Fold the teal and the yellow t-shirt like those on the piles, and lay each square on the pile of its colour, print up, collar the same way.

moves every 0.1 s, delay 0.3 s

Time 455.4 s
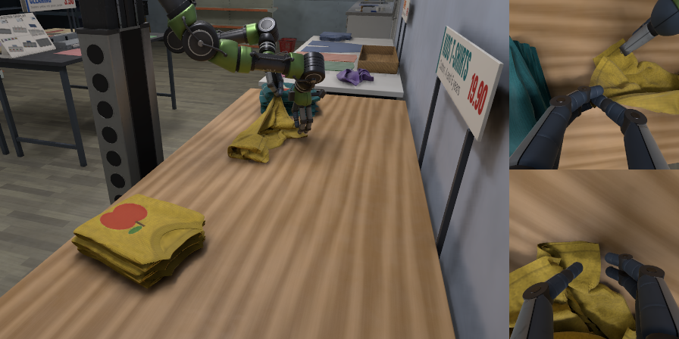C526 R540616563499600507534506406032t500475645i512524647m488524647e466534531 L521593596530594481458495409000t500504644i512504644m488494646e426550631

R498504498
hold
hold
hold
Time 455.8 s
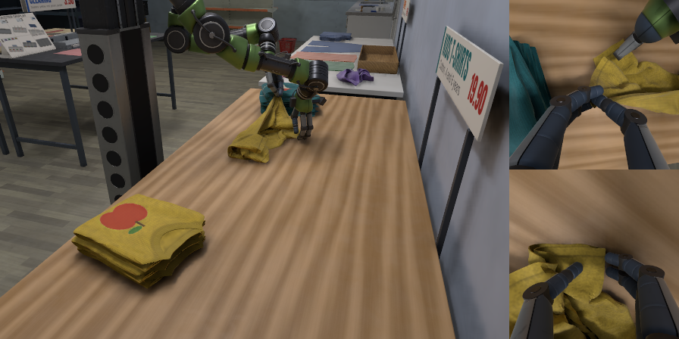C526 R540620564497600506535507407032t500475645i512523646m488523646e468533532 L521593596530594481458495410000t500504644i512504644m488494646e426550631

R498502500t500504500i500497500m500497500
R498502502t500505500i500496500m500496500
R497502503t500505500
R497503504t500505500i500496501m500496501
R496503504t500505500i500496501m500496501
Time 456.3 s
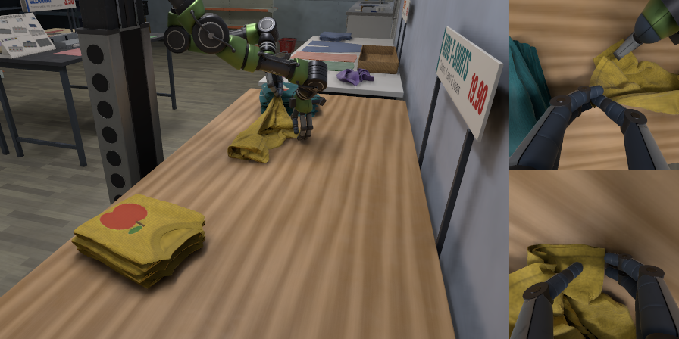C526 R540620564498600506535506407029t500477645i512522646m488522646e468533532 L521593596530594481458495410000t500504644i512504644m488494646e426550631

R496503504t500505500i500496500
R496503504t500505500i500495500m500495500
R496503504t500505500i500495500m500495500
R496503504t500505500i500495500m500495500
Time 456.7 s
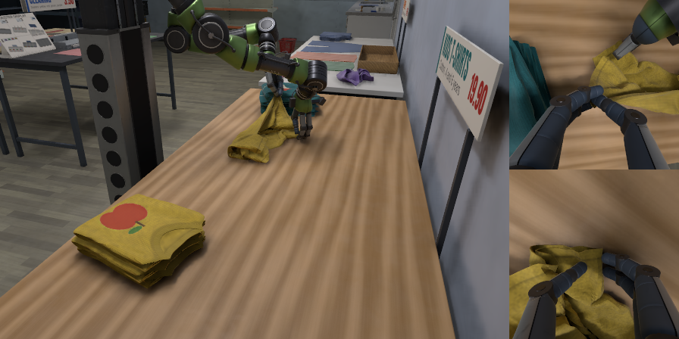C526 R539620565498600506535506407019t500483646i512518647m488519647e468533532 L521593596530593481458495410000t500504644i512504644m488494646e426550631

R496503503t500505500i500495500m500495500
R496502503t500505500i500495500m500496500
R496502503t500505500i500495500m500496500
R496502503t500505500i500495500m500496500
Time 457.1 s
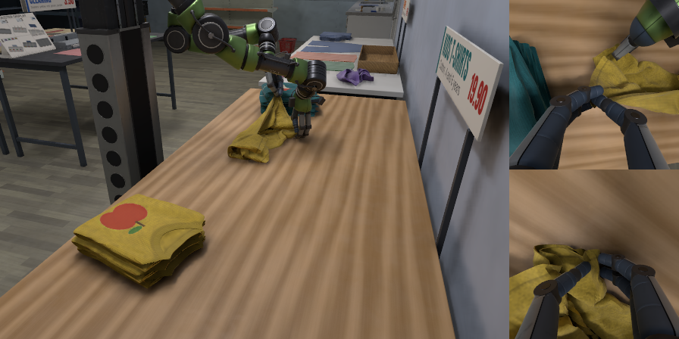C526 R539620566498600506535506407008t500489645i512513646m488514646e468533533 L521593596530594481458495410000t500504644i512504644m488494646e426550631

R496502503t500505500i500495500m500496500
Rt500500499i500495500m500495500
R497503501t500499500i500494500m500494500
Ri500493499m500493499
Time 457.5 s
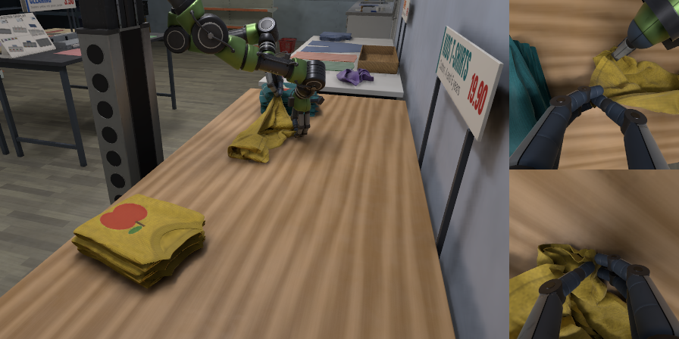C526 R539620567498600506535507407000t500493646i512509647m488511647e467533533 L521593596530594481458495409000t500504644i512504644m488494646e426550631

Ri500493499m500493499
Rt500502499m500493499
Rt500503499i500497499m500497499
Rt500516492i500487494m500488494
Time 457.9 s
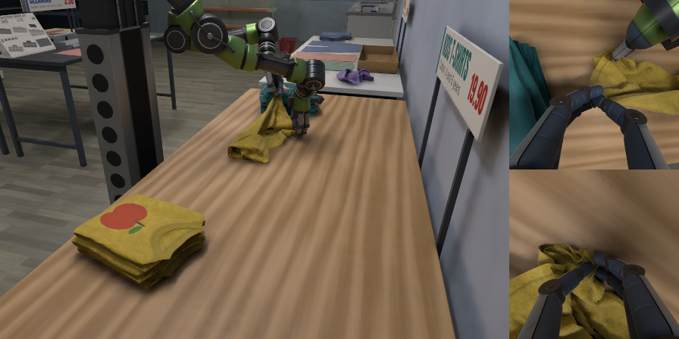C526 R539620567498600506535506407000t500490647i512505648m488506648e467533533 L521593596530593481458495410000t500504644i512504644m488494646e426550631

Rt500528484i500478488m500479488
Rt500535476i500472482m500473483
Rt500534477
Ri500473484
Rm500474485
R497500498 L499498499
